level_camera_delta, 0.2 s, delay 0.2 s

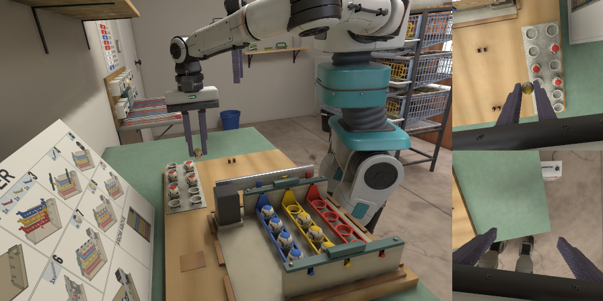R 39 150 1087, 0 100 0, 13 0 99, 128. L -98 279 667, -1 100 0, -98 -1 -22, 25. Base. Camera 396, -3 39 92, 100 7 0

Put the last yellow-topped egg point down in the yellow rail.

R500500500500500500500 L578483431500500499497 B500500500
